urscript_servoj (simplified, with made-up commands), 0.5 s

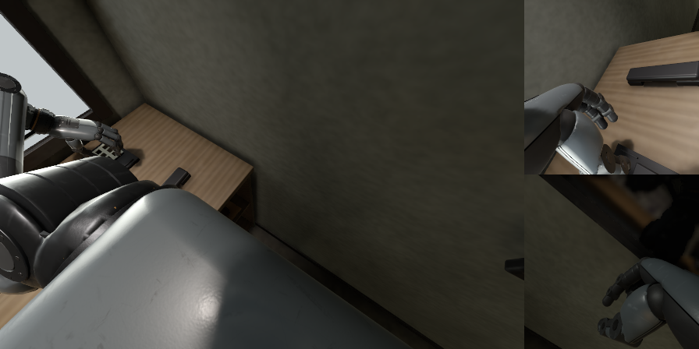R joints -43 37 50 136 70 -76 -9, 299 -520 193, 0 0 -100, 100 0 0, 7, tips 17 30 124, 25 63 125, 6 44 75, -13 40 67. L joints -41 39 62 96 94 -99 -78, 140 642 118, 0 0 -100, -80 60 0, 50, tips 17 -14 124, 27 -80 125, 6 -80 125, -16 -81 121. Torso joints 690. Base. Head 34 60. Camera 105 38 627, 41 28 -87, 56 -83 0
right: servoj([-0.7503, 0.6533, 0.8641, 2.3665, 1.2131, -1.3189, -0.1511])
right: rq_move(236)
right: set_thumb([0.017, 0.030, 0.124])
right: set_index([0.025, 0.063, 0.125])
right: set_middle([0.006, 0.044, 0.075])
right: set_ring([-0.013, 0.040, 0.067])
left: servoj([-0.7109, 0.6802, 1.0838, 1.6764, 1.6332, -1.7255, -1.3683])
left: rq_move(122)
left: set_thumb([0.017, -0.014, 0.124])
left: set_index([0.027, -0.080, 0.125])
left: set_middle([0.006, -0.080, 0.125])
left: set_ring([-0.016, -0.081, 0.121])
set_torso([0.690])
set_base([0.000, 0.000, 0.0000])
set_head([0.5996, 1.0494])

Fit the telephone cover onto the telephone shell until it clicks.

right: servoj([-0.7507, 0.6524, 0.8616, 2.3666, 1.2103, -1.3171, -0.1514])
right: rq_move(235)
right: set_index([0.025, 0.064, 0.125])
right: set_ring([-0.013, 0.040, 0.066])
left: servoj([-0.7816, 1.0654, 0.7754, 1.2820, 1.8271, -1.8659, -2.1551])
left: set_index([0.027, -0.081, 0.125])
left: set_ring([-0.016, -0.080, 0.121])
